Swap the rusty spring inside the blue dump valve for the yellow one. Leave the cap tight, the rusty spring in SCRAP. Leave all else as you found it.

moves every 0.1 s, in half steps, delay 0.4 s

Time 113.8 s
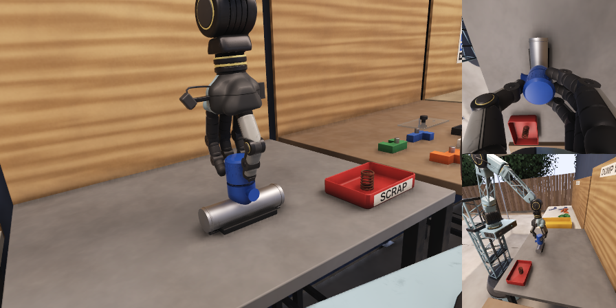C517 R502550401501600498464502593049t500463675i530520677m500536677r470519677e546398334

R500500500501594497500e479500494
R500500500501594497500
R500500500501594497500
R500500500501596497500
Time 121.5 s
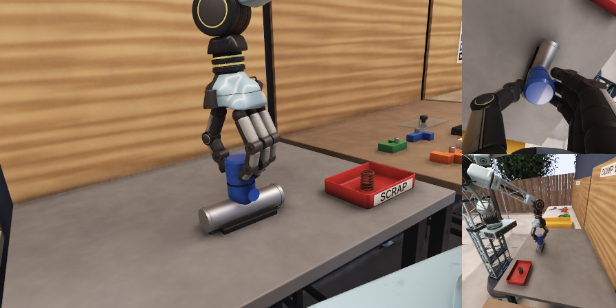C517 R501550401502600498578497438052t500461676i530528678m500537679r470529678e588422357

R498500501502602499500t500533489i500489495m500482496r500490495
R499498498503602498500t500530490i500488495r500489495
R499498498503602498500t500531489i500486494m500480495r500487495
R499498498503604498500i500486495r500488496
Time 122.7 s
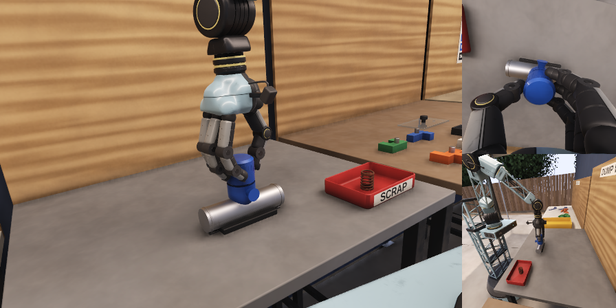C517 R502551401501600497416499445050t500463675i530519677m500536678r470520677e561404342

R497498502502598496500e465492487
R497498502501598494500
R498498504501598494500
R498498504501598494500
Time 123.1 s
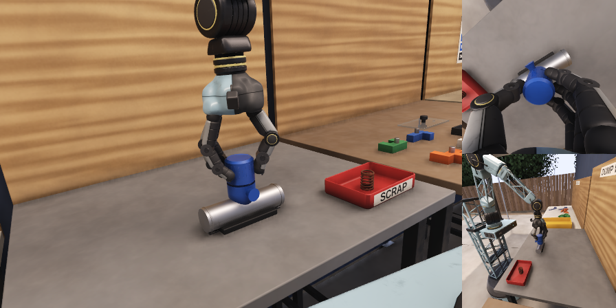C517 R502551401500600497401501515050t500462676i530519677m500536678r470520676e553401338

R499498503499596496500t500533489i500489496r500491497
R499498503499594496500
R499498503499594496500
R499498503499594496500
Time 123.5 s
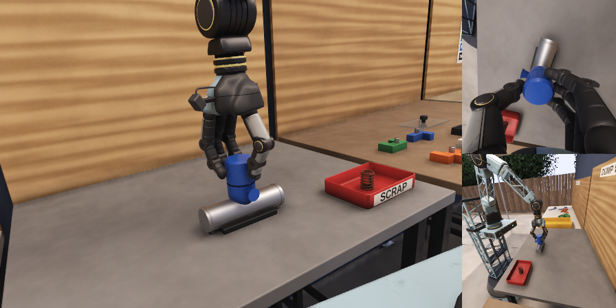C517 R502551401500600498435502576050t500462676i530518677m500536677r470519676e546399335

R499498503501594497500e479500494
R501498502501594497500
R501498502499594498500
R501498502498594497500
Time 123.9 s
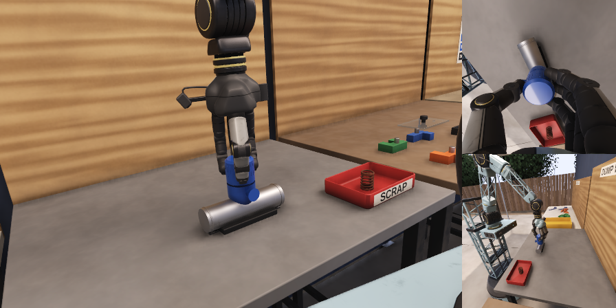C517 R502551401501600498499502600050t500462676i530518677m500536678r470520677e540398332

R501498502498594497500
R501498502501594497500
R503498501501594497500
R503498501501594497500
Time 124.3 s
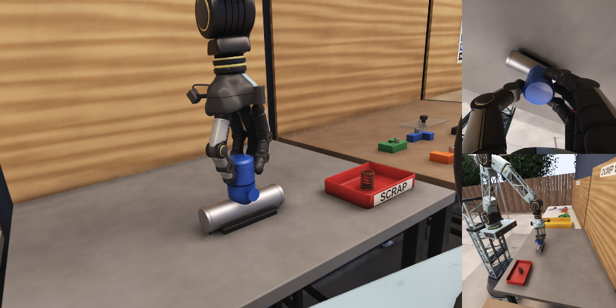C517 R502551401501600498563501578050t500462676i530519677m500536678r470520677e535397330

R503498501499594498500
R503498501501594497500
R502498499501594497500
R502498499501596497500
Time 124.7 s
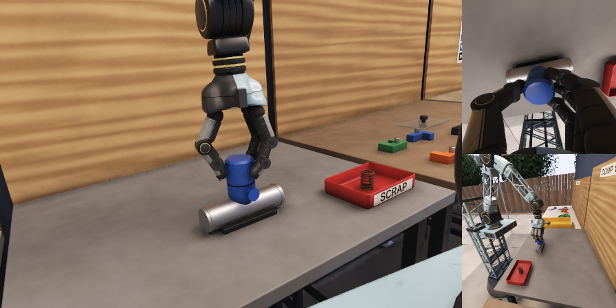C517 R502551401501600498596499528050t500463676i530519677m500536678r470520677e530397328

R502498499501596497500e482502495
R502498499501592497500
R502498499499566498500
R501498497499530498500
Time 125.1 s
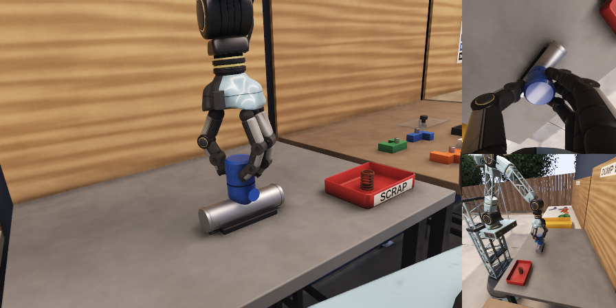C517 R502551401501600498592498461050t500463676i530519677m500537678r470520677e524397326

hold
R501498497500500500500
hold
Rt500529490i500489496m500481496
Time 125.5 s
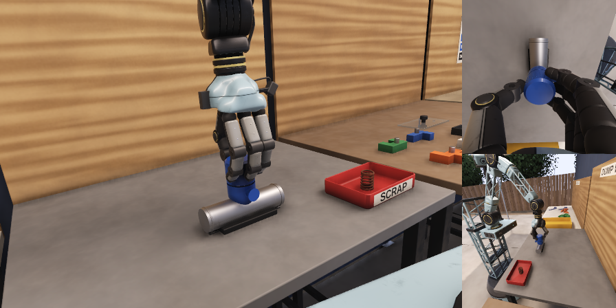C517 R502551401501600498544497410050t500463676i530520677m500537678r470520677e521398325

Rt500513497i500495499m500492499r500496499
Rt500499500i500500501m500500501r500501500e492500498
Ri500501500m500501500
Rr500501500e488502496
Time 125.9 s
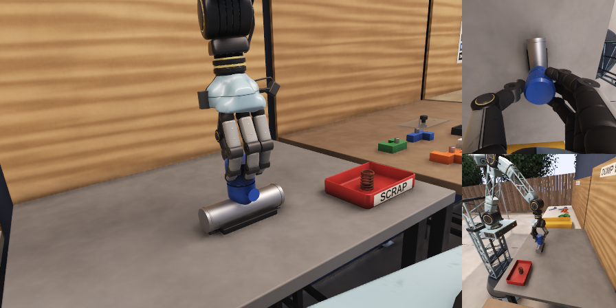C517 R502551401501600498541498409050t500463676i530520677m500537678r470520677e520398325

R502500499500498500500t500500499i500501499m500501499r500501500
R499500498500496500500t500499500i500502500m500502500r500502500
R502500499500488500500t500496500i500507500m500505500r500508500
R500500500498476501500t500491500i500517500m500508500r500517500
R500500500498452501500t500490500i500520500m500507500r500518500
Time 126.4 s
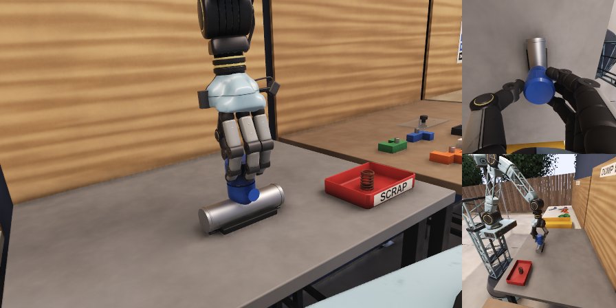C517 R502551401502600498541497409054t500460676i530521678m500538679r470522677e519398324

R501500502498424501500t500494500m500504500
R503500501499408503500t500499500i500507500m500501500r500506500
R500498500499404503500t500502500m500499500
R500500500499404503500t500503500m500498500
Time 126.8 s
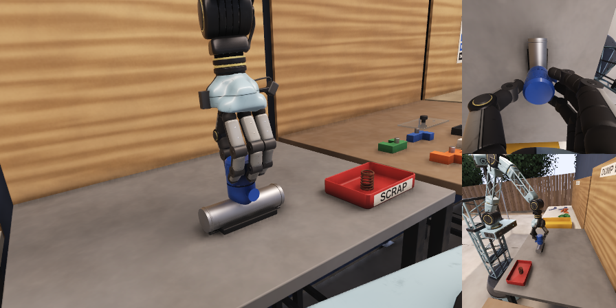C517 R502551401502600498549497413062t500457676i530528678m500543678r470529678e519398324

R500500500498404501500t500504500m500497500
R501500502498406501500t500503500m500497500
R501498502498406504500
R500498500498404504500
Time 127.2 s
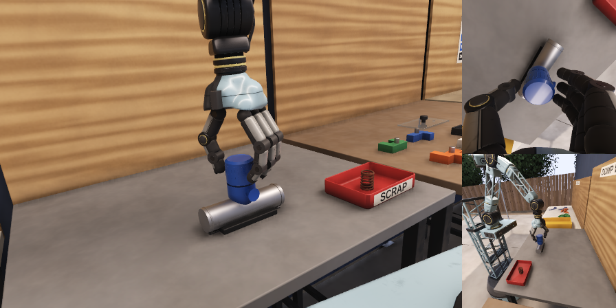C517 R502551401502600498590498457071t500452676i530542678m500546678r470542678e523397326

R500500500499404503500
R498500501498404501500
R498500501498406501500e528502513
R500500500497406502500
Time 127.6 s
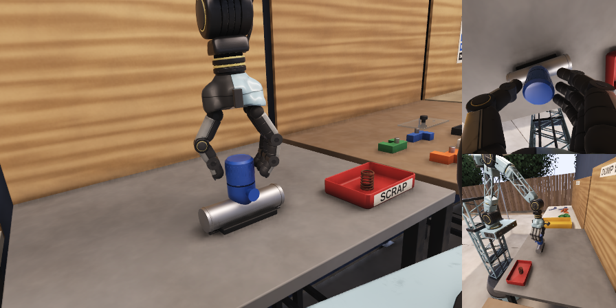C517 R502551401502600498597499525065t500455676i530542678m500544678r470542678e528397328

R502500499498404504500
R500500500499404503500
R497500499498404501500
R497500499498404501500
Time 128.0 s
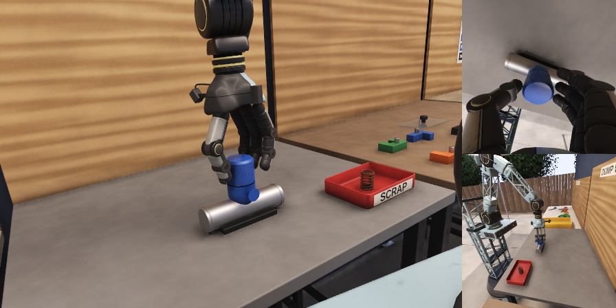C517 R502551401502600498557501582065t500455676i530542678m500543678r470542678e533398330

R500500500497406502500
R502500499497406502500
R500500500498404504500e533506514
R500500500499404503500
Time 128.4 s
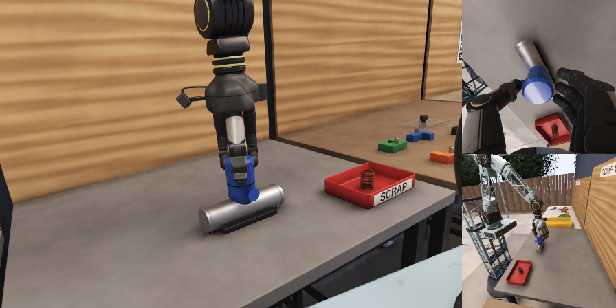C517 R502551401502600498491502600065t500455676i530542678m500543678r470542678e538398332

R500500500498406501500
R499500498498406501500
R499500498497404502500e537508516
R502500499497402502500
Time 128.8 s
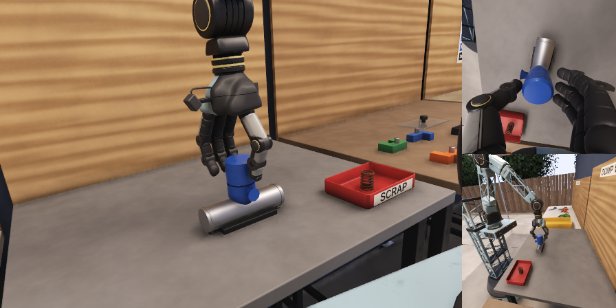C517 R501551401502600497429503570065t500455676i530542678m500543678r470542678e544399334

R501500502499400503500
R500500500499400503500
R501500497498400501500
R502500499497400502500e546518522
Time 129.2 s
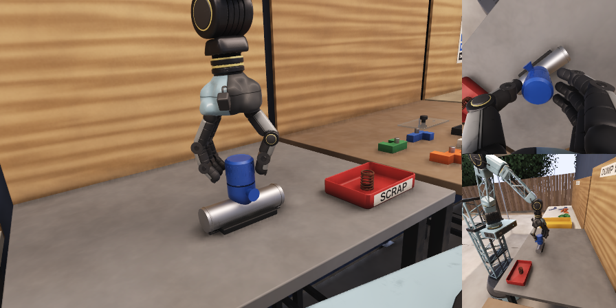C517 R501551401502600498401502517065t500455676i530542678m500543678r470542678e550400337

R500502500497400502500
R501500502498402501500
R500500500499402503500
R500500500497408502500e560532530
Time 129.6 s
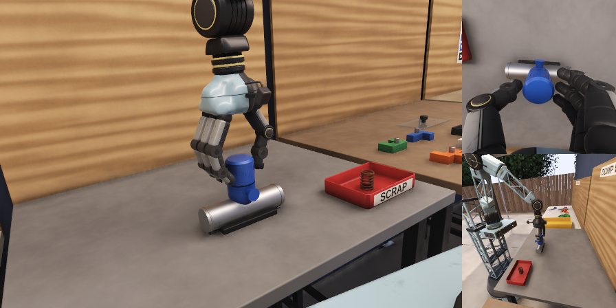C517 R501551401502600498421500439065t500455676i530542678m500543678r470542678e558402340

R503500501497414502500e563538533
R501500502498416501500
R499500498499410503500
R499502498499410503500e550538529
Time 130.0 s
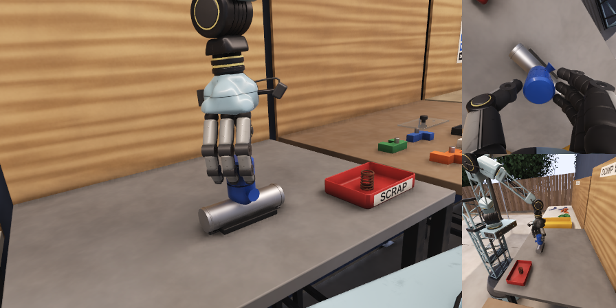C517 R501551401502600498481498402065t500455676i530542678m500543678r470542678e567407345

R503502501498442501500
hold
R497498499500498500500
hold
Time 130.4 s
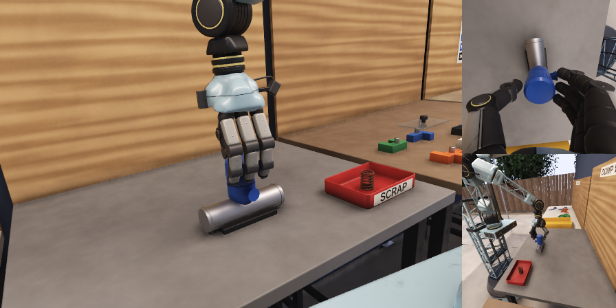C517 R501550400502600498544497410065t500455676i530542678m500543678r470542678e579414351

Rt500502500i500499501m500498500r500499501
Rt500505500i500495501m500494500r500495501
Rt500509500i500492500m500491500r500492500
Rt500511500i500489500m500489500r500489500
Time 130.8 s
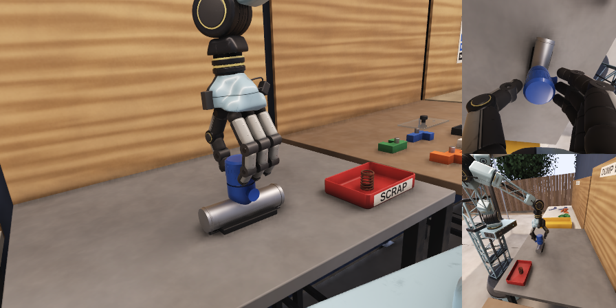C517 R501551400502600497566497425065t500455676i530542678m500543678r470542678e584417354

Rt500512500i500489500m500493500r500489500
Rt500499500i500488500m500500499r500488500
R502502499500504500500i500488500r500488500
R502502499500516500500i500488500r500488500
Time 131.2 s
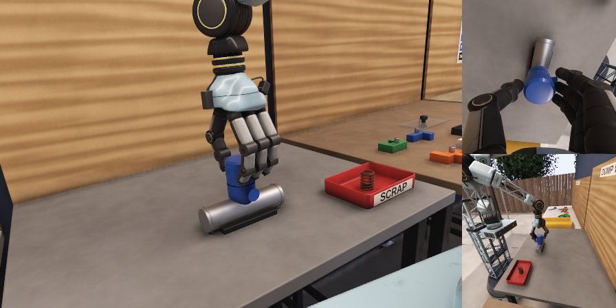C517 R501551401501600498566497425056t500459676i530538678m500539679r470538678e584417354

R500500500502530499500t500508498i500499499m500496499r500499499
R498500501502558499500t500521494i500496497m500490498r500496497
R497500499502584499500t500532490i500492495m500485497r500490495
R499498498502598499500t500533488i500488495m500483496r500486494
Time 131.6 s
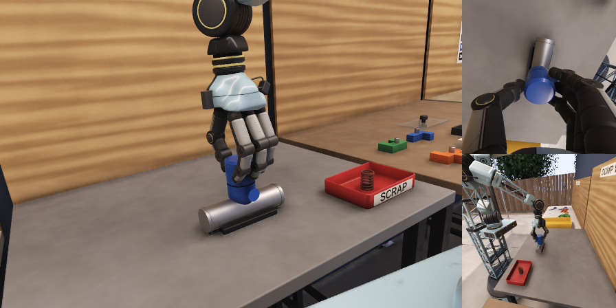C517 R501551401501600498566497425053t500461677i530526678m500538679r470526678e583417353

R498498497501602497500t500531489i500487496m500481496r500486495
R498498497501602497500i500488496
R498498497503600498500t500531489i500489496
R496498498503600498500
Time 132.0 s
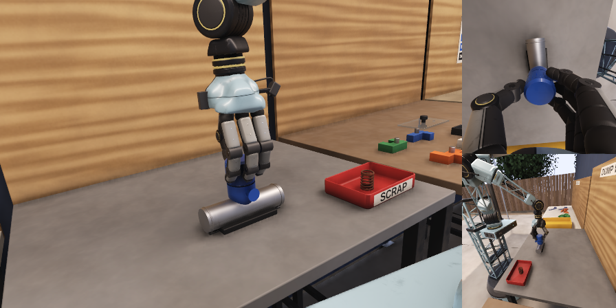C517 R501551401501600498539497408050t500463676i530522677m500537678r470523678e577412350

R496496498503600498500
R494496499502602496500
R494498499502602496500e459486482
R496498501502600496500
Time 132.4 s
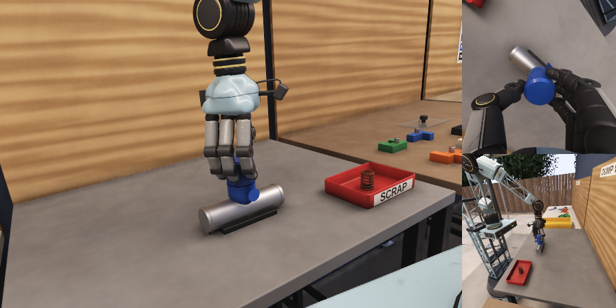C517 R502551401501600497459498409049t500464675i530520677m500537678r470522677e566406345

R496496501503598498500
R494496502502596496500
R495496503502596496500
R495496503502596496500
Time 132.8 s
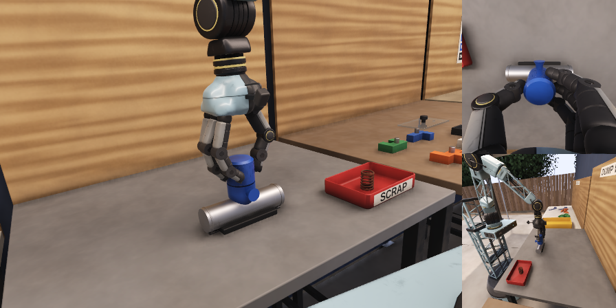C517 R502551401501600497408500461049t500464676i530520677m500537678r470522677e557402340

R497496502502596496500
R498496504501596494500
R498496504501596494500
R498496504499596496500i500491497r500488496
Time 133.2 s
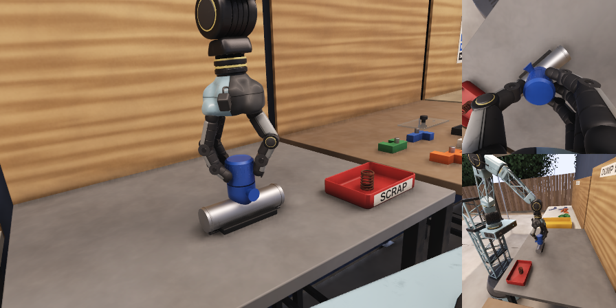C517 R502551401500600497405501530049t500464676i530520677m500536677r470521677e550400337

R499496506499596496500
R499496506499596496500
R501496504501596497500
R501496504501596497500e478498495
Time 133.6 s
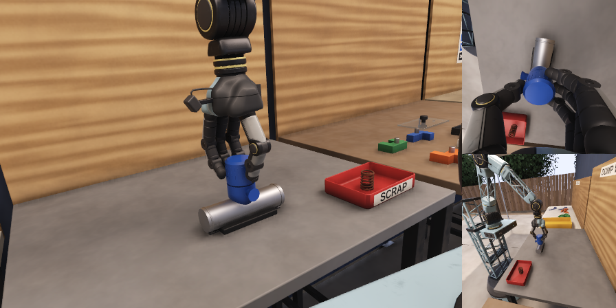C517 R502551401501600498447502585049t500464676i530520676m500536677r470521677e543399333

R501496504499598496500
R502498503498598497500
R502496503501596497500
R502496503501596497500
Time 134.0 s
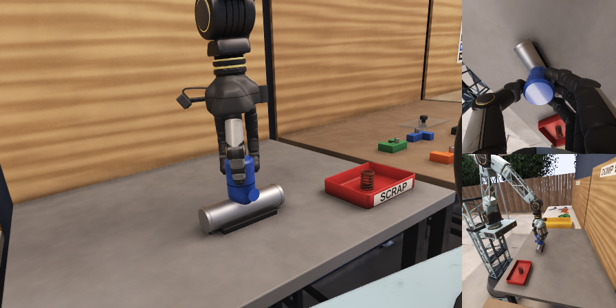C517 R502551401501600498514502599049t500464676i530520676m500536677r470521677e537398331

R504498502501596497500
R504498502499596498500
R503498501499596498500
R503498501501596497500
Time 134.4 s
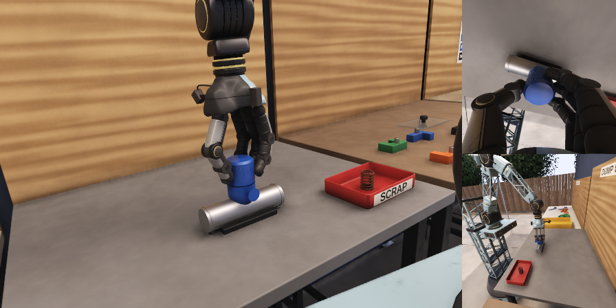C517 R502551401501600498575500567049t500464676i530520676m500536677r470521677e532397329

R504498499501596497500
R504498499501596497500e483502492
R503498498501598497500
R503498498501598497500
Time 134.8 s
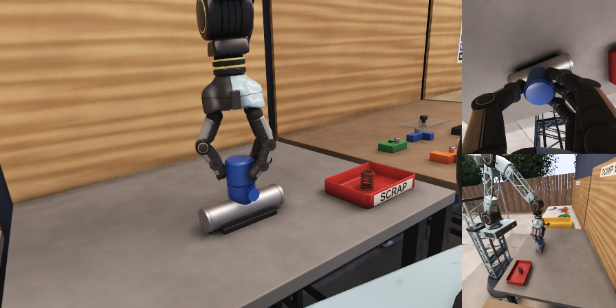C517 R502551401501600498600499503049t500464676i530520676m500537678r470522677e527397328

R503498498501594497500
R501498497499568498500
hold
R501498497500506500500
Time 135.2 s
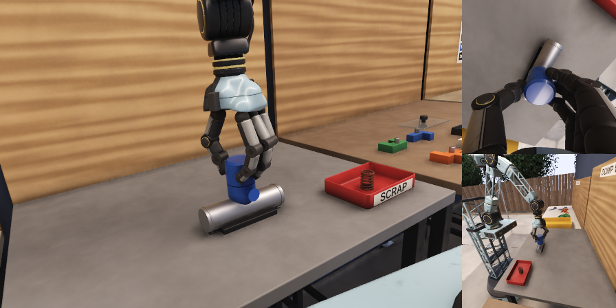C517 R502551401501600498578498437049t500464676i530520677m500537678r470522678e522398326

hold
Rt500528491i500492498m500482496r500488496
Rt500513497i500496499m500492498r500495498
Rt500499500i500500499m500500501r500501500
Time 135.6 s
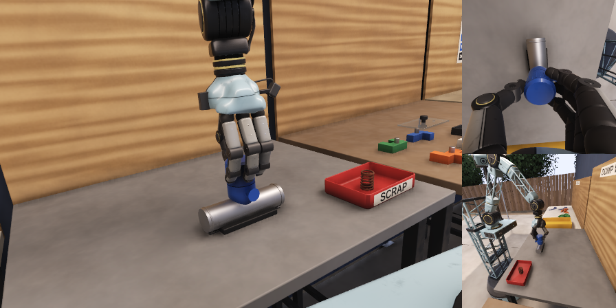C517 R502551401501600497539497408049t500464676i530520677m500537678r470522678e518398325

Ri500501500m500501500e491500497
R501498497
Rt500500499i500501500m500501500r500501500
R502498499500498500500t500499500i500502500m500502500r500502500
R502498499500488500500t500496500i500508500m500505500r500507500
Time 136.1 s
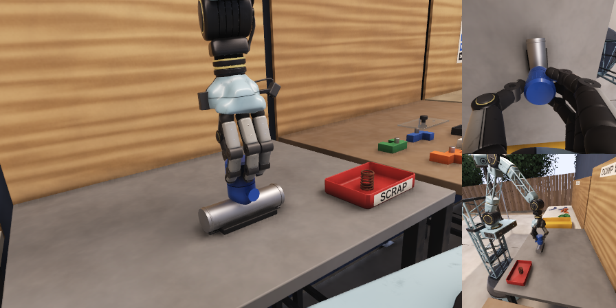C517 R502551401501600498539497408051t500463676i530521677m500538678r470523678e518398324

R500500500498476501500t500491500i500518500m500509500r500515500
R500500500498452501500t500489500i500519501r500517500
R500500500498426501500t500494500m500504500
R502500499498410501500t500499500
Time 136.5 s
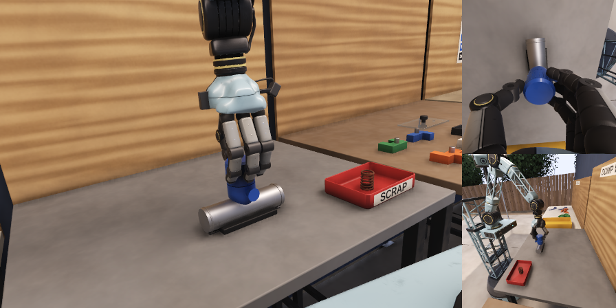C517 R502551401501600498540497408055t500460676i530522677m500539678r470524678e517398324

R500500500499406503500t500502500i500502500m500499500
R501500502499406503500t500503500m500498500
R501500502499406503500t500503500m500497500
R500500500498406501500m500496500
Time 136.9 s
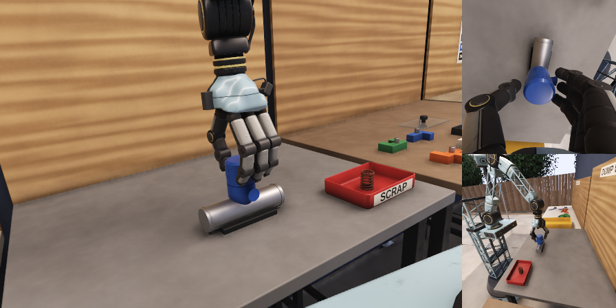C517 R502551401502600497568497427072t500452676i530541678m500547678r470540678e519398325

R500500500497406502500
R500498500497406502500
R500500500498408504500
R500500500499408503500
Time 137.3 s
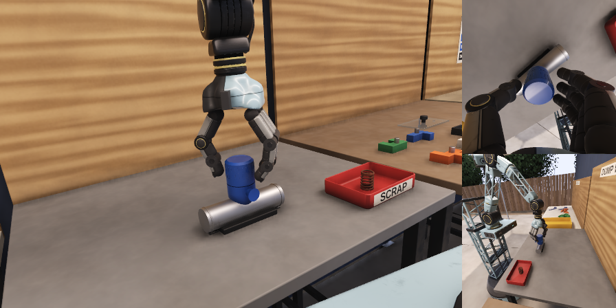C517 R502551401502600498599498487068t500454676i530543678m500546678r470543678e524398327

R500500500499406503500
R498500501499406503500
R498500501498406501500
R500500500498408501500
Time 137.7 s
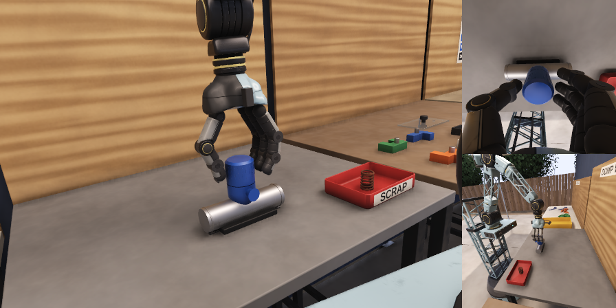C517 R502551401502600497585500553065t500455676i530543678m500543678r470543678e529398328

R500500500497408502500
R500500500497406502500
R500500500498406504500e532504512
R499500498499406503500
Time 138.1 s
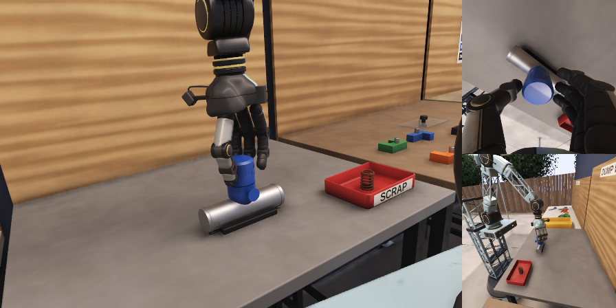C517 R502551401502600498540501591065t500455676i530543678m500543678r470543678e533398330

R500498500498406501500
R497498499498404501500
R500500500497402502500
R502500499497402502500e537506516
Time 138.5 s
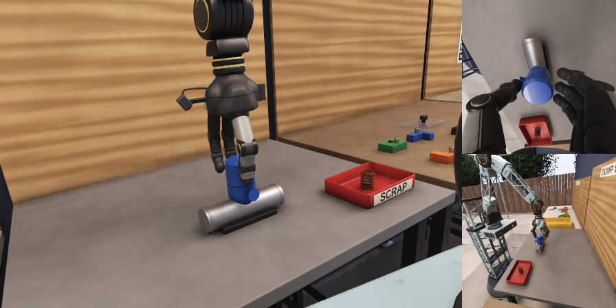C517 R501551401502600497465503594065t500455676i530543678m500543678r470543678e539398332

R500500500499402503500
R500502500499402503500
R499500498498402501500
R500500500497402502500
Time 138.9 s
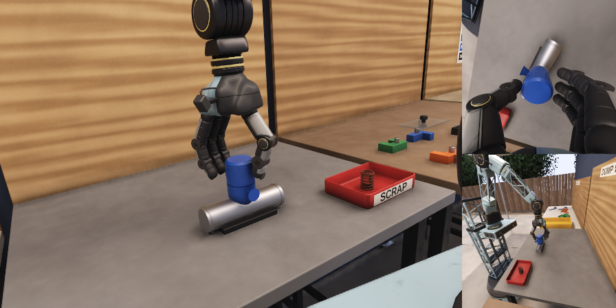C517 R501551401502600497413503549064t500455676i530543678m500543678r470543678e544399335

R500500500497404502500
R502500499497404502500
R501500497499402503500e544516519
R502500499499400503500
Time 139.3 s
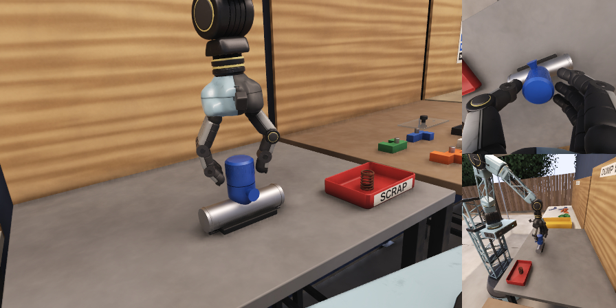C517 R501551401502600498401501488064t500455676i530543678m500543678r470543678e551401338

R503500501498398501500
R500500500497398502500
R500502500497400502500e558532529
R503500501498408501500e561536531
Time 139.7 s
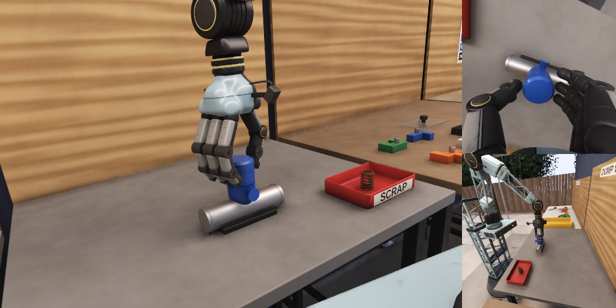C517 R501551401502600497440499420064t500455676i530543678m500543678r470543678e560403341

R501500502499416503500
R498500501499418503500
R500502500498412501500
R502502499498416501500
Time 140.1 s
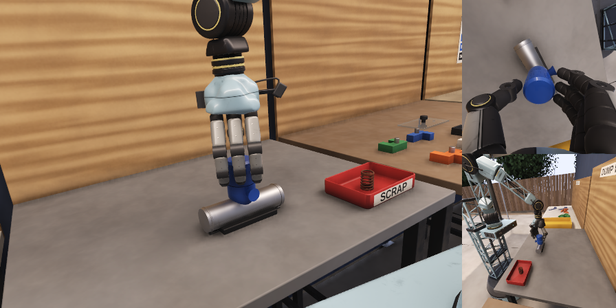C517 R501551401502600497510497401064t500455676i530543678m500543678r470543678e570408347

R500500500498450501500
hold
hold
R500500500500500500500
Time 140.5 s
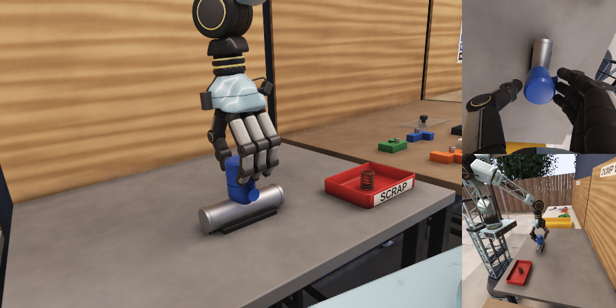C517 R501551401502600498567497426064t500455676i530543678m500543678r470543678e581415352

R500500500
hold
hold
Ri500499500m500499500e512510507
